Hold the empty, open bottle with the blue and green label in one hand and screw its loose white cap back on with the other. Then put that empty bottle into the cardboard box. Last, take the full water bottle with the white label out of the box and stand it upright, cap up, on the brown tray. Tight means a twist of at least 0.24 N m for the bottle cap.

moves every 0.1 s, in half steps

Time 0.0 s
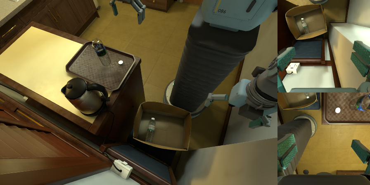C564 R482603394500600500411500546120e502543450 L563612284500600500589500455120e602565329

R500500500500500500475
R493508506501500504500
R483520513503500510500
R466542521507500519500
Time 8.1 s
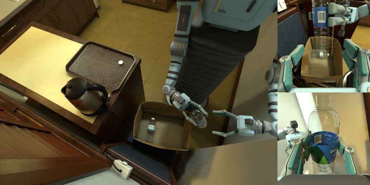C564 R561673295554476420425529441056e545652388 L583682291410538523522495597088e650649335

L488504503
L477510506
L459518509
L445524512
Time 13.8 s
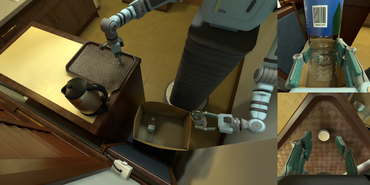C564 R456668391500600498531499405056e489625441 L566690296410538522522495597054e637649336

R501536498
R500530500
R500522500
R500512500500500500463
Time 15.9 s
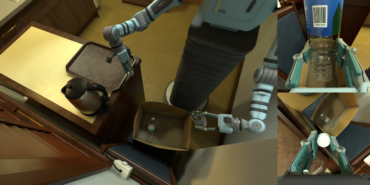C564 R476663360524593472545464418029e493633424 L566690296410538522522495597054e637649336

R566480404474482480500
R566478404477482481500
R568476404477482483500
R568476406479482485500
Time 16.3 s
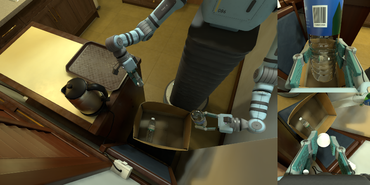C564 R490659340540583462549445432029e498635408 L566690296410538522522495597054e637649336

R569476408484482486500
R573476409486482487500
R574478412489482490500
R579480415492482494500
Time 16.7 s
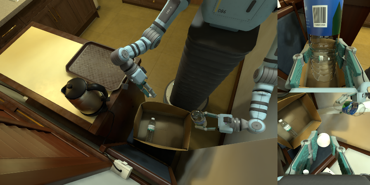C564 R505654321553576463552436444029e506633390 L566690296410538522522495597054e637649336

R583480421497480497500
R587480428502478499500
R590480433503478505500
R598476439507474513500
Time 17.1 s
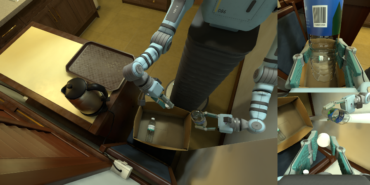C564 R524650305558577474562437453029e518623373 L566690296410538522522495597054e637649336

R598470450509472518500
R594462463510468529500
R586458473511468534500
R564462485508474531500
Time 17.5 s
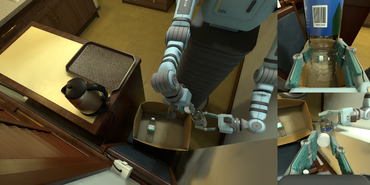C564 R543642298545589493582456465029e532606359 L566690295410538522522495597054e637649336

R542470493504482524500
R516484498501492512500
R502494501
hold
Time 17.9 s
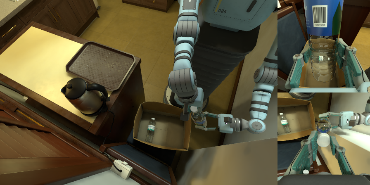C564 R547639297538593496588463469029e538599357 L566690296410538522522495597054e637649336

hold
R506512500
R512522499
R516530498
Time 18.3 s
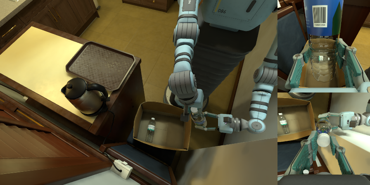C564 R548643297538592496587463469029e539601357 L566690296410538522522495597054e637649336

R516534500
R513530501
R508522500
R506514498
